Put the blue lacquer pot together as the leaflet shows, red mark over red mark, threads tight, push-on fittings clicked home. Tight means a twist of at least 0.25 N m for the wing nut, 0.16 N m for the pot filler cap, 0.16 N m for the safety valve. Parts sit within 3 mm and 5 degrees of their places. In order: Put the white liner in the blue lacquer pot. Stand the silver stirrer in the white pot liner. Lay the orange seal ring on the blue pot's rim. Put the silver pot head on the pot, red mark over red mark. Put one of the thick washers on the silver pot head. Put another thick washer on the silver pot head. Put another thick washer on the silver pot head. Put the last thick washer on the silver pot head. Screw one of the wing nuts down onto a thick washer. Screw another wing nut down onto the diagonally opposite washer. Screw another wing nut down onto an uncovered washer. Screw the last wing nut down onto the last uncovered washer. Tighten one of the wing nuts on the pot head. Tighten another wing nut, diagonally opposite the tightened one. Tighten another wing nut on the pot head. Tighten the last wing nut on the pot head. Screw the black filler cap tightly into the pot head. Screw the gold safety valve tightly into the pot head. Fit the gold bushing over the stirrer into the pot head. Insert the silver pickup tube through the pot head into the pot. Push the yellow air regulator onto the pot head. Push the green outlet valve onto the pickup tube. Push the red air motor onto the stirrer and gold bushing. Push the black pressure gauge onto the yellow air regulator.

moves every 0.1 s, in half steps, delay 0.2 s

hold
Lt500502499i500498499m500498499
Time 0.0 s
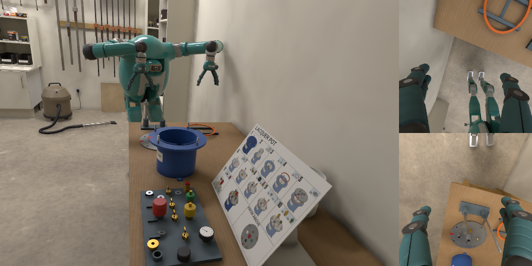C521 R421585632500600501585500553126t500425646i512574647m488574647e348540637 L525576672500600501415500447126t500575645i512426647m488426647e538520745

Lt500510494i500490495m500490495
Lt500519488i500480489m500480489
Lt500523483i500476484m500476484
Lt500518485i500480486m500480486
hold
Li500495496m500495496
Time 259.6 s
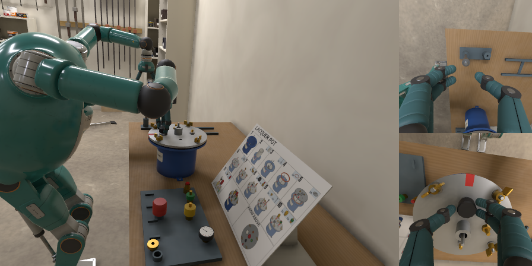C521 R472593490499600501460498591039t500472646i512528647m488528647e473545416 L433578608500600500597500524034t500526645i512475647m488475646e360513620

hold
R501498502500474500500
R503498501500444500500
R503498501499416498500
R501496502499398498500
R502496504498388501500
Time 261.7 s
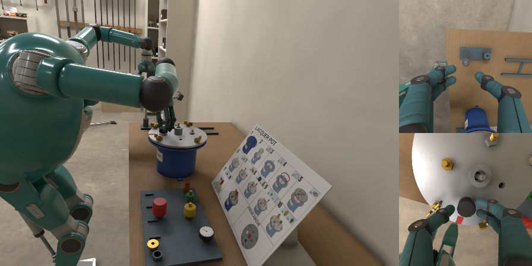C521 R472592492500600500575500434039t500471646i512528647m488528646e474541417 L433578608500600500597500524034t500526645i512475647m488475646e360513620

R499504498500386500500
R501504497500390500500
R501504497500408500500
R502502499500430500500t500504500i500496500m500497500
R500502500500462500500t500505500i500495500m500496500
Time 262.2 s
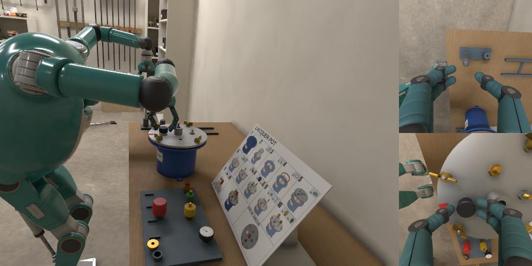C521 R472593491500600500596500528039t500471646i512528647m488528646e474541416 L433578608500600500597500524034t500526645i512475647m488475646e360513620

R500502500500488500500t500505500i500495500m500496500
R500500500t500502500i500495500m500496500
Rt500499500i500495500m500496500
Rt500499500i500499500m500496500
Rt500504499i500498499m500499500
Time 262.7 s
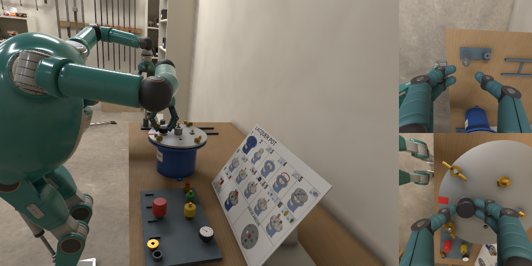C521 R472593491500600501590500544031t500475646i512522647m488523646e474541416 L433578608500600500597500524034t500526645i512475647m488475646e360513620

Rt500510497i500495498m500497499
Rt500514496i500492498m500494498
Ri500492498m500493498
Ri500491497m500492497
hold
Rt500512496
Rm500492498
Rt500513496i500491497
R500500500499504498500m500491498
R500500500500526500500
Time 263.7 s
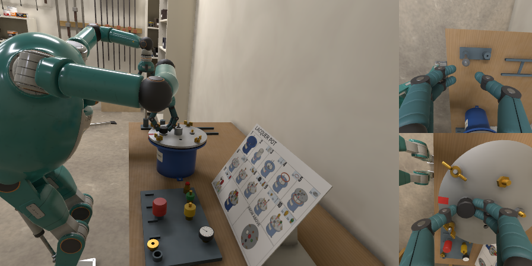C521 R472593491500600501590500544028t500477645i512521646m488522646e474541416 L433578608500600500597500524034t500526645i512475647m488475646e360513620

R500500500500552500500
R501500502500582500500
R501500502500604500500
R501500502503612501500e500498500
R501500502503614501500
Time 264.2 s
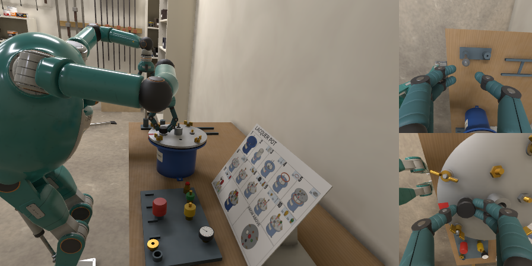C521 R472593491500600500600500498027t500477645i512521646m488522646e474541417 L433578608500600500597500524034t500526645i512475647m488475646e360513620

R501500502502616499500
R501500502500616500500
R501500502500614500500
R501500502503614501500
R501500502502614499500
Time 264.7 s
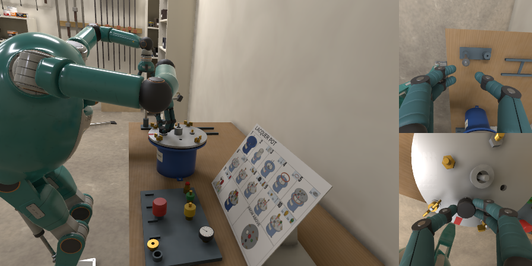C521 R472593491500600500546500411027t500477645i512521646m488523646e474542417 L433578608500600500597500524034t500526645i512475647m488475646e360513620

R501500502502616499500
R501500502503616501500
R503500501503614501500
R503500501500614500500
R501500502500616500500
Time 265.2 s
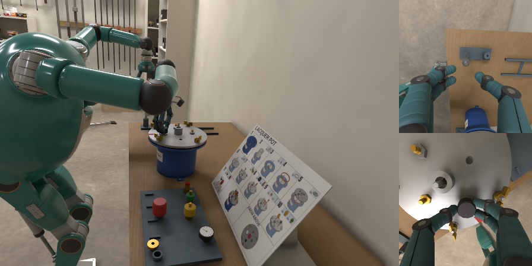C521 R473593491500600500444500417027t500478645i512522646m488523646e474544417 L433578608500600500597500524034t500526645i512475647m488475646e360513620

R501500502502616499500e499500498
R501500502502614499500
R501500502502614499500
R501500502502616499500
R500500500502616499500
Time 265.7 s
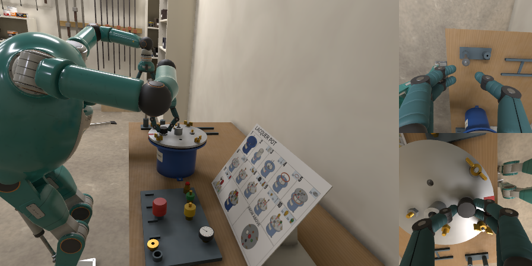C521 R473593491500600500400500509027t500478645i512522646m488523646e474545417 L433578608500600500597500524034t500526645i512475647m488475646e360512620

R501500502502612499500
R501500502502594499500
R501500502502570499500t500509497i500492498m500492497
R501500502500538500500t500503499i500497499m500498499
R503500501500514500500t500499500i500501500m500501500
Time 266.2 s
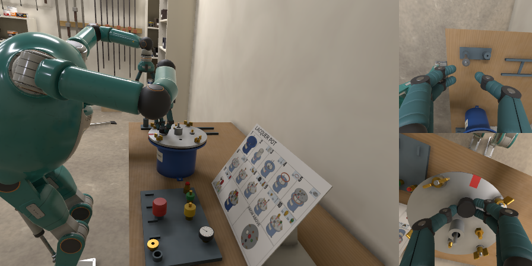C521 R472593491500600500451500587027t500477645i512522646m488522646e473547417 L433578608500600500597500524034t500526645i512475647m488475646e360512620

Rt500498500i500503500m500503500
Rt500498500i500504500m500504500
Rt500497500i500504500m500504500
R500500500
hold
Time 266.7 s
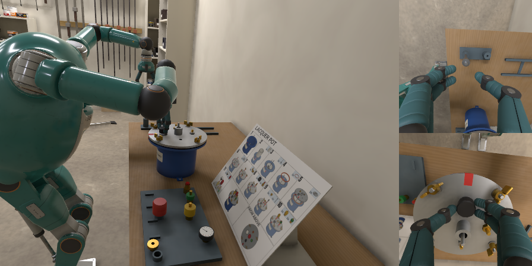C521 R473593491500600500462500592034t500474646i512525646m488525646e473547417 L433578608500600500597500524034t500526645i512475647m488475646e360512620

Rt500499500
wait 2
R500498500500474500500
R501498502500444500500
R501496502500416500500
R499496503498396501500
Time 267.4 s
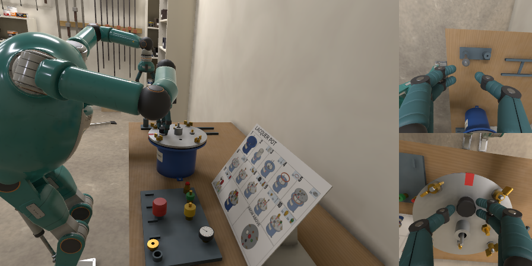C521 R473593491500600500449500586038t500472646i512527646m488527646e473546417 L433578608500600500597500524034t500526645i512475647m488475646e360512620

R499496503497388499500
R499496503499386498500
R500498500500386500500
R500500500498386501500
R500500500498384501500
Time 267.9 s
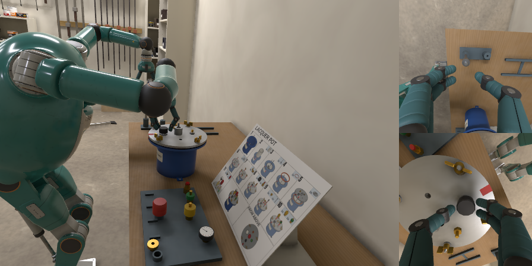C521 R472592491500600500400500506038t500472646i512527646m488527646e474544417 L433578608500600500597500524034t500526645i512475647m488475646e360512620

R498500501500384500500
R498500501499386498500
R498500501499386498500
R498500501498386501500
R499500498498386501500
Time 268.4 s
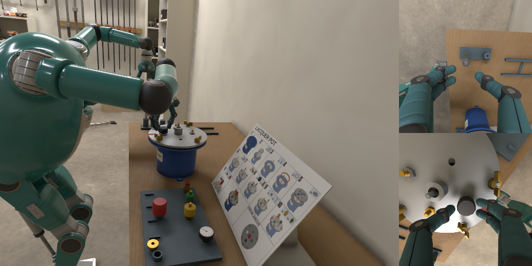C521 R472592492500600500447500415038t500472646i512527646m488527646e474543418 L433578608500600500597500524034t500526645i512475647m488475646e360512620

R499500498500386500500
R499500498500386500500
R498500501500384500500
R498500501499384498500
R499502498497386499500
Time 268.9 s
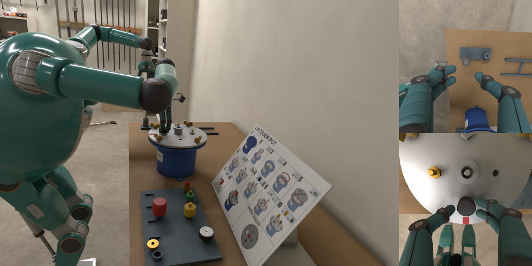C521 R472592491500600500549500413038t500472646i512527646m488527646e474542417 L433578608500600500597500524034t500526645i512475647m488475646e360512620

R499502498498386501500
R499502498498386501500
R501504497500390500500
R502504499500406500500
R500504500500430500500t500505500i500496500m500496500
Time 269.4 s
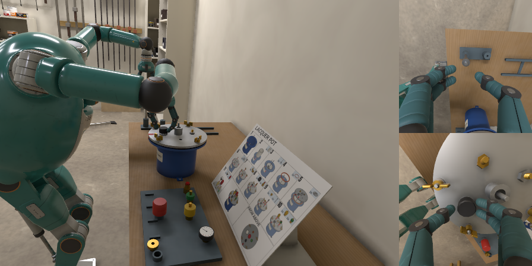C521 R472593491500600500600500502038t500472646i512527646m488527646e474541417 L433578608500600500597500524034t500526645i512475647m488475646e360512620

R500502500500462500500
R500500500t500505500i500496500m500496500
R500500500500498500500t500505500i500496500m500496500
Rt500501500i500495500m500501500
Rt500503499i500498500m500498500
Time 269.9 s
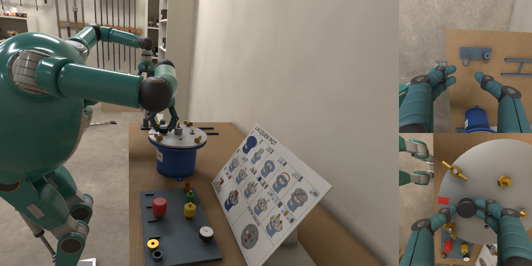C521 R472593491500600500590500544030t500476646i512524647m488524647e474541416 L433578608500600500597500524034t500526645i512475647m488475646e360512620

Rt500508497i500495498m500494498
R500500500t500513495i500492497m500491497
Rt500510497i500494498m500493498
Ri500494498
Rt500510497
Ri500493498m500493498
hold
R500500500500504500500m500492498
R500500500500526500500t500511496
R500500500500554500500i500492498
R501500502500582500500
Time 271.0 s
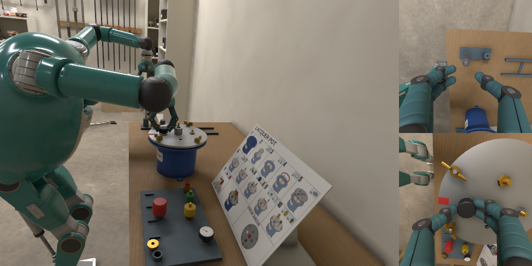C521 R472593491500600500593500536028t500478645i512522646m488523646e474541416 L433578608500600500597500524034t500526645i512475647m488475646e360512620

R501500502500602500500m500491498
R501500502502612499500t500512496e501498502
R501500502502616499500i500492498
R500498500503616501500
R500500500501614502500
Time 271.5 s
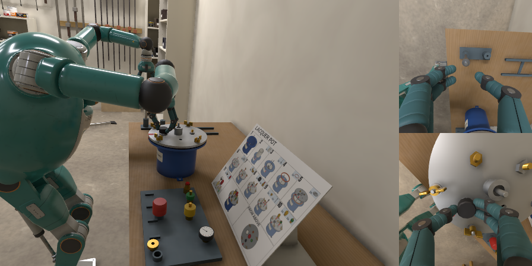C521 R472593491500600500585500447028t500478645i512522646m488523646e474542417 L433578608500600500597500524034t500526645i512475647m488475646e360513620

R500500500500614500500t500512496i500491497m500490497
R500500500500614500500t500513496
R500500500502614499500i500490497
R500498500502616499500
R500498500503616501500
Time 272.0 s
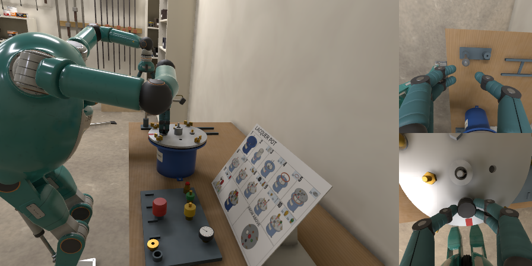C521 R472594491500600500494500400027t500478645i512522646m488523646e474543417 L433578608500600500597500524034t500526645i512475647m488475646e360513620

R500500500503614501500
R500500500502614499500
R500498500500614500500
R500498500501614502500e500500500
R498500501503616501500
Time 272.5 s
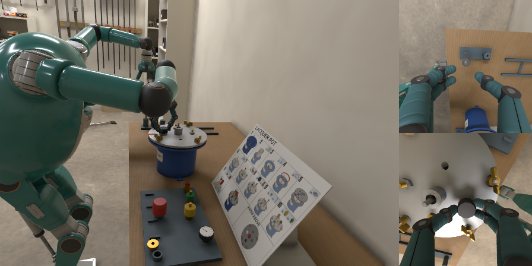C521 R473594491500600500409500458027t500478645i512522646m488523646e474545417 L433578608500600500597500524034t500526645i512475647m488475646e360513620

R498500501502616499500
R498498501502614499500
R498498501502614499500
R498500501502612499500
R498500501500594500500
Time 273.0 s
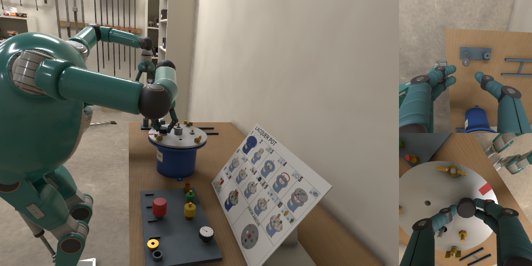C521 R472594491500600500420500559027t500478645i512522646m488523646e473547417 L433578608500600500597500524034t500526645i512475647m488475646e360513620

R499498503501570502500t500510496i500493498m500493498
R501498502500538500500t500503499i500498499m500498499
R501498502502512499500t500499500i500501500m500501500
Rt500498500i500502500m500502500
R500500500500500500500t500498500i500504500m500503500
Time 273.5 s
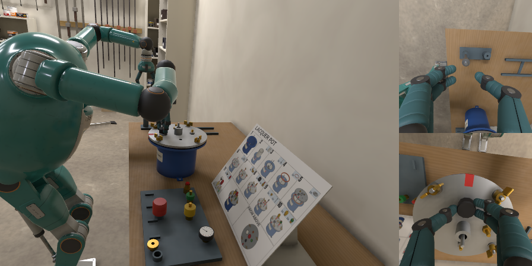C521 R472594491500600500461500592030t500476646i512522646m488523646e473548417 L433578608500600500597500524034t500526645i512475647m488475646e360513620

Rt500498500i500504500m500504500
Rt500498500i500502500m500502500
Rt500497500i500501500
Ri500501500
hold
hold
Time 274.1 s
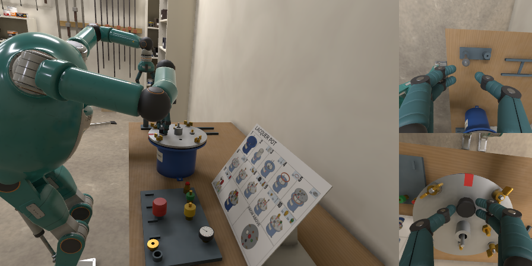C521 R472594491500600500461500592038t500471646i512527646m488527646e473548417 L433578608500600500597500524034t500526645i512475647m488475646e360513620

Rm500501501
hold
R500500500500496500500
R500498500500474500500
R500498500500448500500
R501496502500420500500
R503496501498400501500
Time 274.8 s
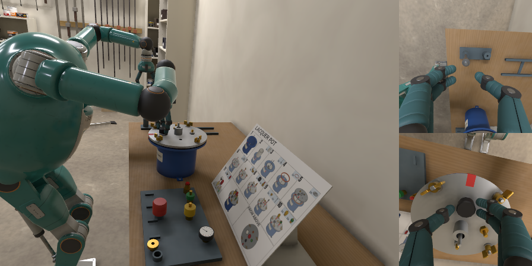C521 R472593491500600500444500583039t500471646i512527646m488528647e473547417 L433578608500600500597500524034t500526645i512475647m488475646e360513620

R503496501497390499500
R501496502499388498500
R499498503500388500500
R498500501498388501500
R500500500498388501500
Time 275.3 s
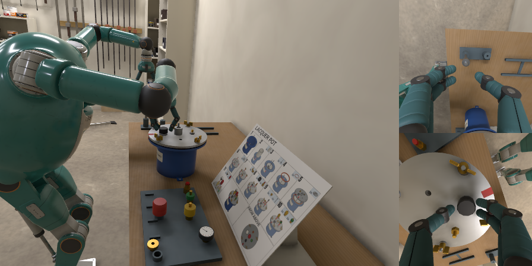C521 R472592491500600500400500497039t500471646i512527646m488528647e474545417 L433578608500600500597500524034t500526645i512475647m488475646e360513620

R501500502500388500500
R501500502500388500500
R500500500499386498500
R498500501499386498500
R498500501500388500500
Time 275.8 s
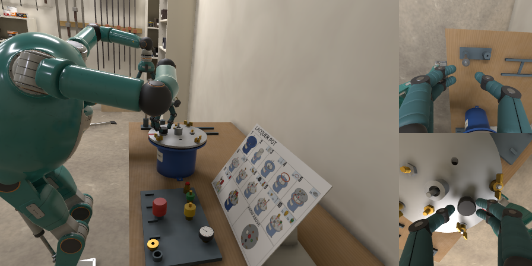C521 R472593491500600500453500412039t500471646i512527646m488528647e474544417 L433578608500600500597500524034t500526645i512475647m488475646e360513620

R498500501498388501500
R499500498497388499500
R497500499500388500500
R497502499500388500500
R499504498498388501500
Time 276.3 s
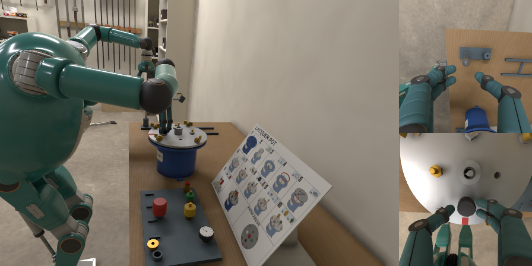C521 R472592491500600500553500415039t500471646i512527646m488528647e474542417 L433578608500600500597500524034t500526645i512475647m488475646e360513620

R500504500498390501500
R500504500500408500500
R499504498500432500500t500505500i500497501m500495500
R499502498500462500500t500506500i500496501m500494500
Rt500506500m500494500
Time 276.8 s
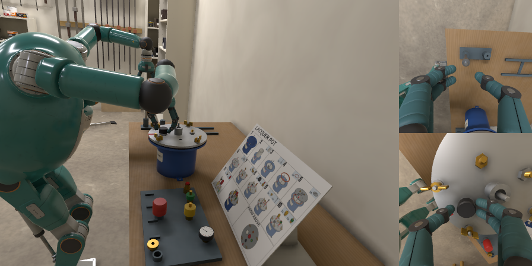C521 R472593491500600500599500488038t500472646i512526646m488527647e474542417 L433578608500600500597500524034t500526645i512475647m488475646e360513620

Rt500506500i500495500m500494500
Rt500501499i500494499m500499499
Rt500508497i500494498m500493498
Rt500522491i500485495m500483494
Rt500533483i500475489m500473489
R500500500500504500500t500536480i500472488m500470487
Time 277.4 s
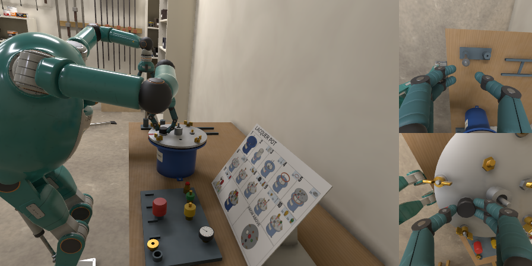C521 R472594491500600500600500494028t500477645i512522647m488522647e474542417 L433578608500600500597500524034t500526645i512475647m488475646e360513620

R500500500500526500500t500535481
R501500502500552500500
R501500502500580500500
R501500502502602499500
R501500502502612499500
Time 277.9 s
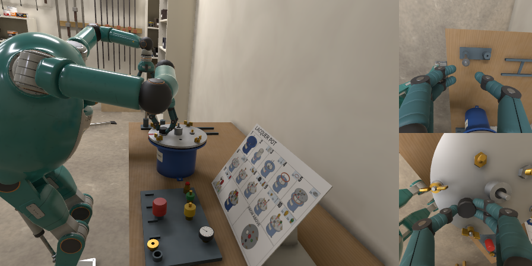C521 R472594491500600500591500458025t500479645i512521646m488522646e474543417 L433578608500600500597500524034t500526645i512475647m488475646e360513620

R501500502503612501500
R501500502503612501500e500498500
R501500502501612502500
R500500500501614502500
R500500500502614499500
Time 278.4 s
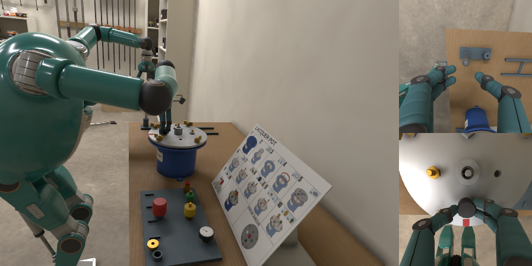C521 R472594492500600500510500400025t500479645i512521646m488522646e474543418 L433578608500600500597500524034t500526645i512475647m488475646e360513620

R500500500502612499500
R500500500502612499500
R500500500503612501500
R500498500503612501500
R500498500502614499500
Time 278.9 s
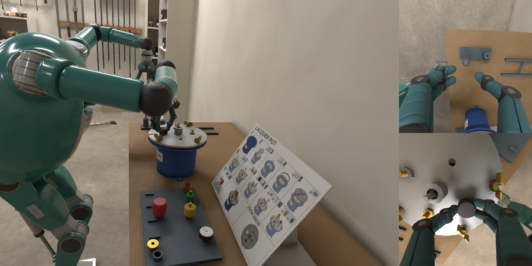C521 R473594491500600500418500443025t500479645i512521646m488522646e474545417 L433578608500600500597500524034t500526645i512475647m488475646e360513620

R498500501502612499500
R498500501502606499500
R498498501502596499500
R499498503500570500500
R499498503500548500500
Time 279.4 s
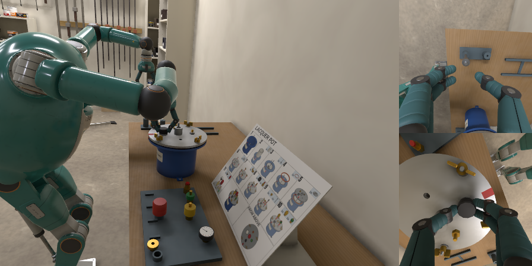C521 R473594491500600500407500538025t500479645i512521646m488522646e473547417 L433578608500600500597500524034t500526645i512475647m488475646e360513620

R499498503502548499500e502484499
R499498503501556497500e505472496
R499498503499554498500
R499498503500546500500
R501498502502528499500
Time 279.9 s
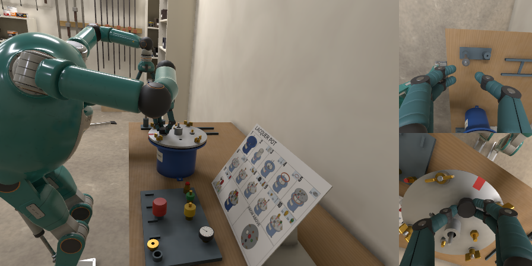C521 R472594491500600500435500576025t500479645i512520646m488521646e474545417 L433578608500600500597500524034t500526645i512475647m488475646e360513620

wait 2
Rt500527488i500481493m500478492
Rt500510497i500493498m500492498
Rt500499500i500501500m500501500
Rt500498500i500502500m500502500
Rt500497500i500503500m500503500
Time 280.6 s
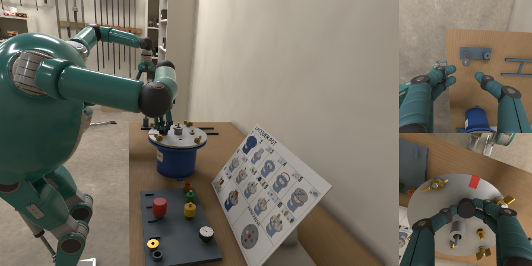C521 R472594490500600500444500583027t500477645i512520646m488523647e474545416 L433578608500600500597500524034t500526645i512475647m488475646e360513620

Rt500497500i500504500m500504500
hold
hold
Ri500502500
Rt500499500i500502500
R500496500
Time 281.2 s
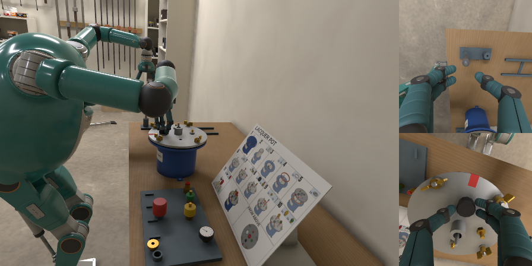C521 R472594491500600500445500584036t500473645i512526646m488527647e474545417 L433578608500600500597500524034t500526645i512475647m488475646e360513620

R500474500t500499500
R502452495500498500500t500499500
R521456469500486500500
R540476438498468501500t500504500i500496500m500495500
R553492419498448501500t500505499i500497499m500496499
R557502413500432500500t500516495i500488497m500487496
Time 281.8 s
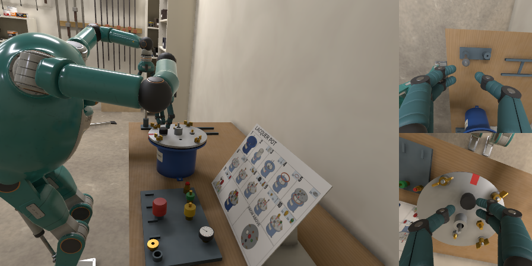C521 R475586486500600500439500579038t500472645i512527646m488527647e473540411 L433578608500600500597500524034t500526645i512475647m488475646e360513620

R559512412500422500500t500503499i500498499m500497499
R557522413497420499500t500512497i500490498m500490498
R553538419497422499500t500494503i500503502m500504502
R549552425500426500500
R544568434500438500500
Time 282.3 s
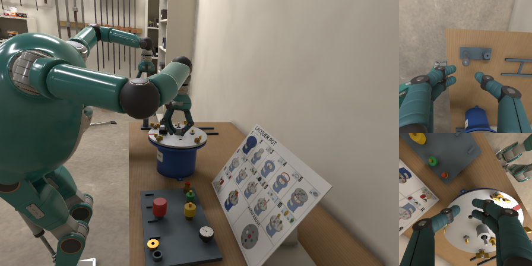C521 R491589463500600500403500525016t500484643i512518645m488517645e466540391 L433578608500600500597500524034t500526645i512475647m488475646e360513620

R537580446499452498500
R526592462497466499500
R518596472499480498500
R510586484499490498500
R506566493
